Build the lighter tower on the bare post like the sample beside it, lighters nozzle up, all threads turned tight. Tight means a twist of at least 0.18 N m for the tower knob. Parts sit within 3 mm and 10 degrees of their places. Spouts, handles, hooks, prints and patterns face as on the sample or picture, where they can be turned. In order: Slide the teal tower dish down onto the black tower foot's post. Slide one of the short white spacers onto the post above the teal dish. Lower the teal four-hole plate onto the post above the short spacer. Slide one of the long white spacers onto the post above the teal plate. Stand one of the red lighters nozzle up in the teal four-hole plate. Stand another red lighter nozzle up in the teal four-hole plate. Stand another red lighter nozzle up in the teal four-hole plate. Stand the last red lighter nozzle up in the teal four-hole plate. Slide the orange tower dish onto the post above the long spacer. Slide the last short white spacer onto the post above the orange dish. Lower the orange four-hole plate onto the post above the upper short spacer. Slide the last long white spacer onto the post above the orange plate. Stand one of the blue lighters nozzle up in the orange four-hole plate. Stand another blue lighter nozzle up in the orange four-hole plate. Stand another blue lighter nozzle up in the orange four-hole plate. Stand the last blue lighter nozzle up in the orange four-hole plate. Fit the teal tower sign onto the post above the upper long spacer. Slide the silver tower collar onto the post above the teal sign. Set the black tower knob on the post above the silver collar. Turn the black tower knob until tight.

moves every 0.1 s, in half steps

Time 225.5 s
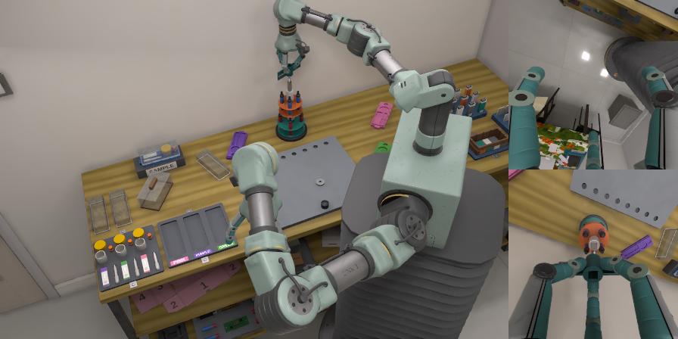C547 R514778635500600500402500481023t500480646i517509646m483510645e575733602 L491741422501600500536500593142t500582647i571459647m429459647e503708358

Rt500509496
hold
Rt500511496i488492494m511493495
R502498496
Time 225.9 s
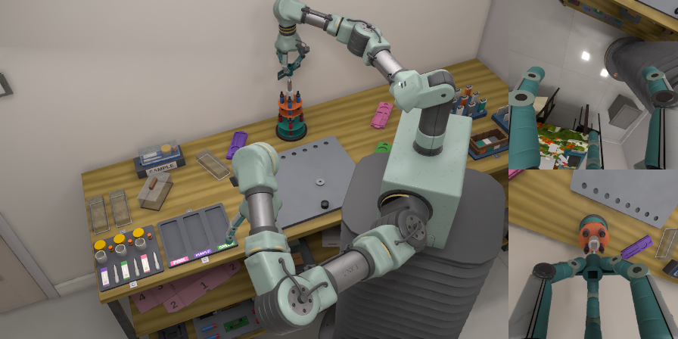C547 R513778635500600500402500481023t500480646i517509646m483509645e575733602 L490741422501600500536500593142t500582647i571459647m429459647e503708358

R502496494
hold
Rt500510495i489493494m509494495
Rt500509496i490494495m508494496
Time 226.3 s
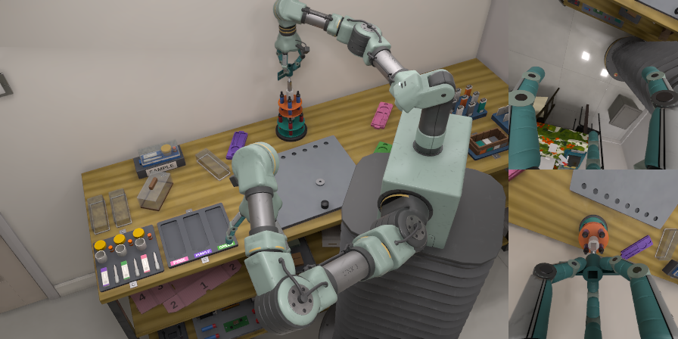C547 R513778634500600500402500481023t500480646i517509646m483509646e575733602 L491741422501600500536500593142t500582647i571459647m429459647e503708358

Ri491494495
Rt500508496
R502502496500500498500
R500508496498500496500
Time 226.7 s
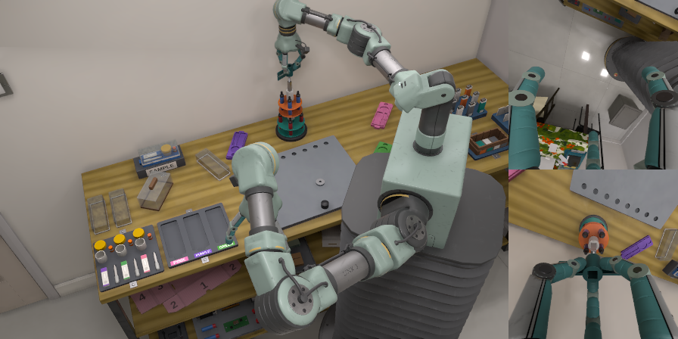C547 R514778634500600500402500481023t500480646i517509646m483509646e575733602 L491741422501600500536500593142t500582647i571459647m429459647e503708358

R500516496t500510496i490493495m510494495
R500520496t500511495i489492494m511493494
R502524496i488492494
R504524496
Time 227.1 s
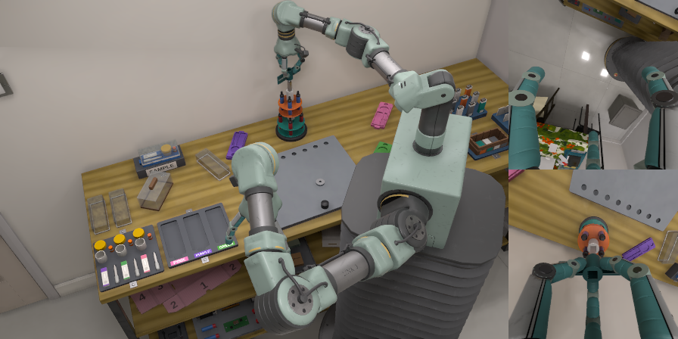C547 R513783634502600499402502481022t500480646i517509646m483509645e574735602 L490741422501600500536500593142t500582647i571459647m429459647e503708358

R504522498
R502522498m511493494
R502518498
hold
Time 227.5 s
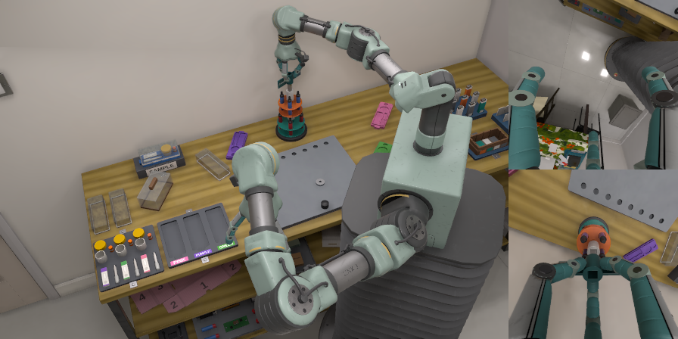C547 R513787634502600499402502481022t500480646i517509646m483509645e575737602 L491741422501600500536500593142t500582647i571459647m429459647e503708358

hold
hold
R502520496
R502540498
R502548498
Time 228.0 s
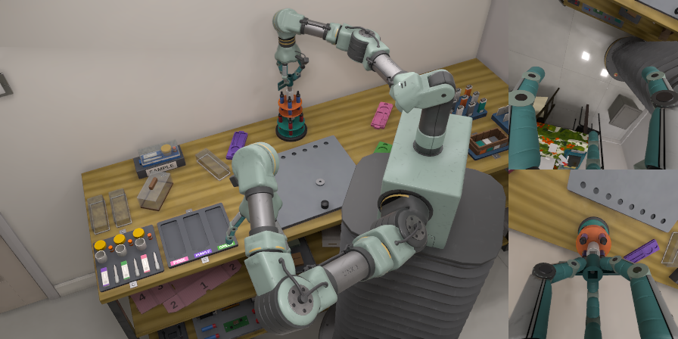C547 R513791634502600499402502481022t500480646i517509646m483509645e575739602 L491741422501600500536500593142t500582647i571459647m429459647e503708358

R502536498500500500500
R502518498
hold
hold
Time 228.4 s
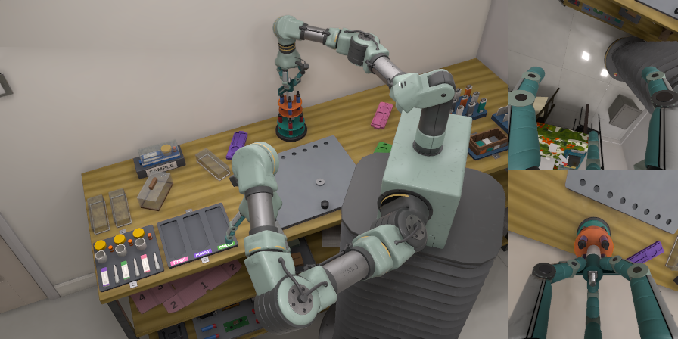C547 R513796634502600499402502481022t500480646i517509646m483509645e575742602 L490741422501600500536500593142t500582647i571459647m429459647e503708358

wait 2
Rt500509496i491493495m508495496
Rt500503499i497498499m503498499
Rt500499500i501500500m499500500
Rt500498500i502501500m498501500
R502498496t500497500i503502500m497501500
Rt500496500i503502500m497502500
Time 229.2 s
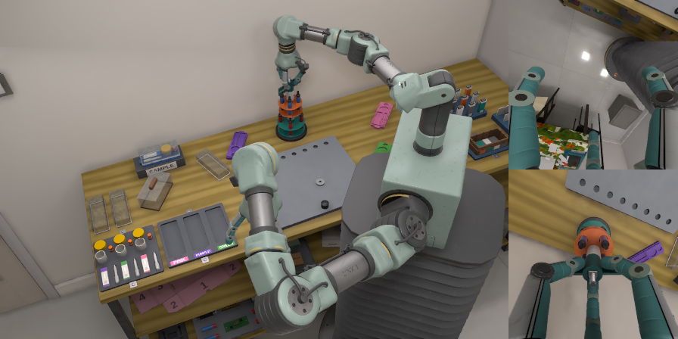C547 R513796634502600499402502481028t500477646i519510646m481510645e575742602 L490741422501600500536500593142t500582647i571459647m429459647e503708358

Rt500495500i506504500m495503500
Rt500496500m496503501
Rt500497500
Rm498502501
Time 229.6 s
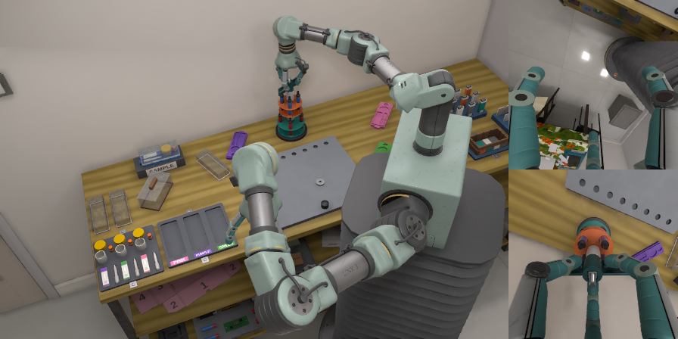C547 R513796634502600499402502481039t500472646i525514646m476513646e575742602 L490741422501600500536500593142t500582647i571459647m429459647e503708358

hold
R502496498
R502494498
R502480498
R502462498
R502444498
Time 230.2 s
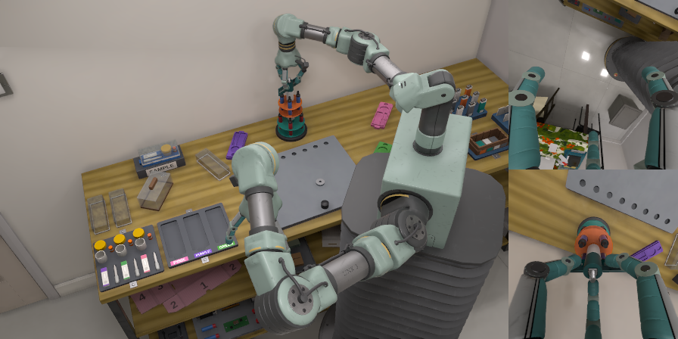C547 R513793634502600499402502481041t500472646i525514646m475514647e575741602 L490741422501600500536500593142t500582647i571459647m429459647e503708358

R502436496
R502442496
R502454496
R502474498
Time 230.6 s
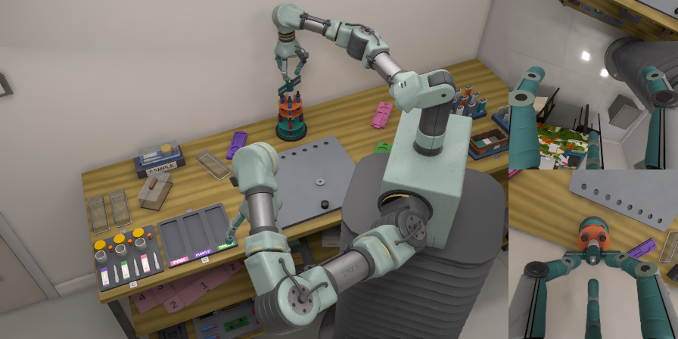C547 R513783634502600499402502481041t500472646i525514646m475514647e574736602 L491741422501600500536500593142t500582647i571459647m429459647e503708358

R502486498
hold
hold
hold
Rt500497501i502502501m497501501
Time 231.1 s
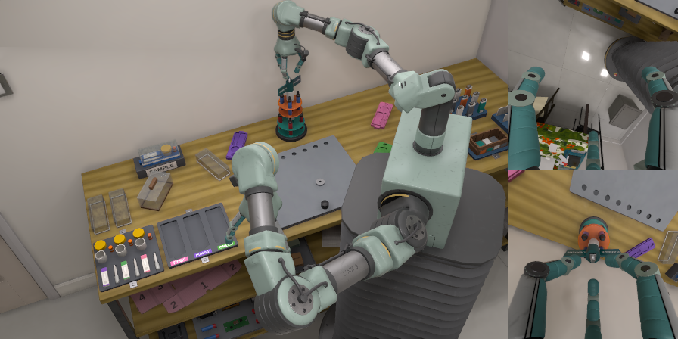C547 R513782634502600499402502481041t500471646i525514646m475514647e574735602 L490741422501600500536500593142t500582647i571459647m429459647e503708358

Rt500484505i513508504m486508504
Rt500469505i530518504m470517504
Rt500456500i539523500m462522500
Rt500464496i533519496m467519496
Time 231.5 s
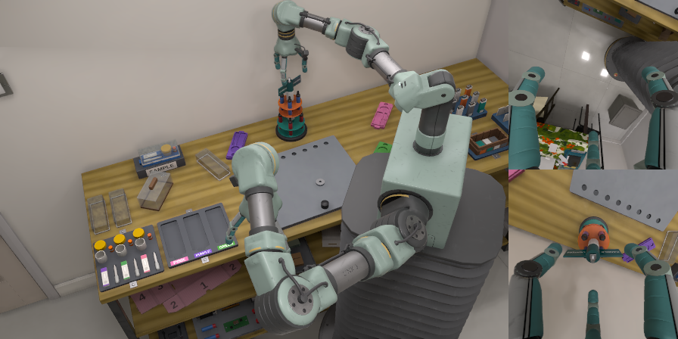C547 R513782634502600499402502481117t500433651i558533651m443533651e574735602 L490741422501600500536500593142t500582647i571459647m429459647e503708358

Rt500478495
Rt500490497
Rt500496499
hold
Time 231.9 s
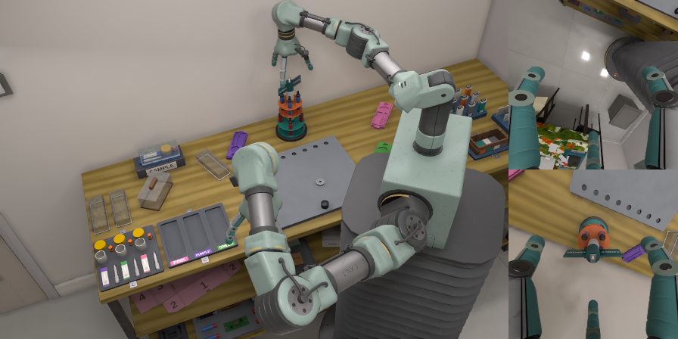C547 R513782634502600499402502481142t500417647i570540647m429540647e574735602 L490741422501600500536500593142t500582647i571459647m429459647e503708358

hold
R510498473t500512500i493496500m507496500
R518500445t500513500i490494500m510494500
R528506414t500511500i490494500m509495500
